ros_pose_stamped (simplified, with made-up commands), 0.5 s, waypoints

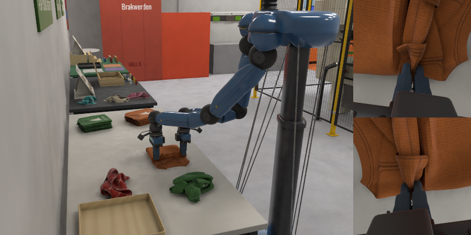R 426 -74 40, 3 2 -100, 41 -91 0, 7. L 567 -13 39, 0 0 -100, -41 91 0, 8. Base. Camera 314 1609 800, 8 -95 -31, -100 -9 0
right_pose: {position: {x: 0.4257, y: -0.0743, z: 0.0401}, orientation: {x: -0.978, y: -0.208, z: -0.019, w: 0.005}}
right_gripper: {position: 0.0075}
left_pose: {position: {x: 0.5667, y: -0.0129, z: 0.0392}, orientation: {x: -0.207, y: 0.978, z: -0.001, w: 0.000}}
left_gripper: {position: 0.0082}
base: {forward: 0.0000, left: 0.0000, turn_left: 0.000}

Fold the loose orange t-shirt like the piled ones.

right_pose: {position: {x: 0.4257, y: -0.0743, z: 0.0401}, orientation: {x: -0.978, y: -0.208, z: -0.019, w: 0.006}}
right_gripper: {position: 0.0365}
left_pose: {position: {x: 0.5668, y: -0.0119, z: 0.0396}, orientation: {x: -0.209, y: 0.978, z: 0.002, w: 0.002}}
left_gripper: {position: 0.0362}
base: {forward: 0.0000, left: 0.0002, turn_left: 0.000}
